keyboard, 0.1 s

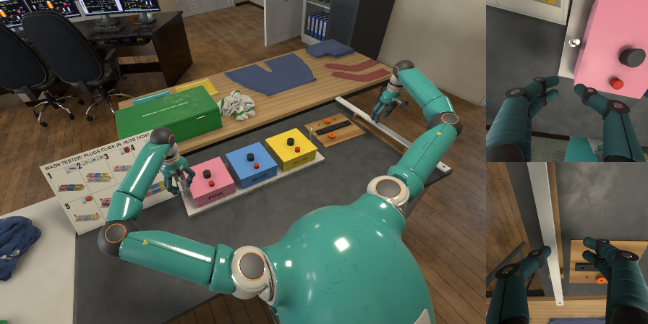R 583 722 952, -3 100 7, -90 0 -44, 48, tips 0 -33 146, 12 32 147, -12 32 147. L -285 696 574, 0 100 0, 82 0 57, 23, tips 0 20 145, 12 -20 146, -12 -20 146. Base. Camera 850, -6 71 70, 100 9 0

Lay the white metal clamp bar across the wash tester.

R> d10 f7 w3 L> w3 e2 z2
